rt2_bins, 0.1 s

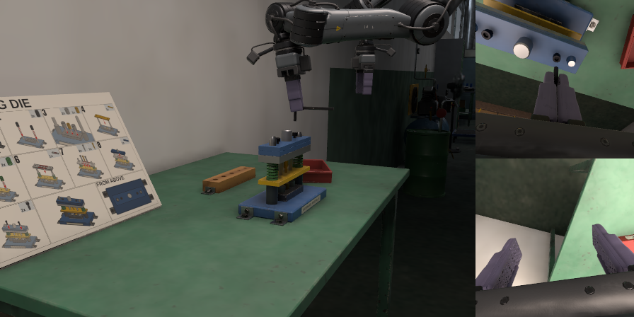R 245 -306 1102, 0 0 -100, 0 100 0, 94. L 534 240 1083, -17 5 -98, -29 -96 0, 5. Base. Camera 646 1361 1160, 3 -98 -18, -100 -3 0

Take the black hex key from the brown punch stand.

0 128 128 128 128 128 128 0 128 128 125 128 128 130 255 128 128 128
